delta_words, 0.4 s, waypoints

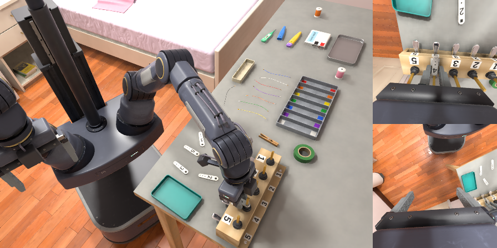R -348 524 326, 0 100 0, 81 0 58, 110. L 87 749 343, 13 99 -9, 55 0 84, 19. Base. Camera 827, -6 77 64, 100 8 0

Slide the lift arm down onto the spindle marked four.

R right 0 tipaway 0 L up 4 tipaway 0 open 18 B500500500
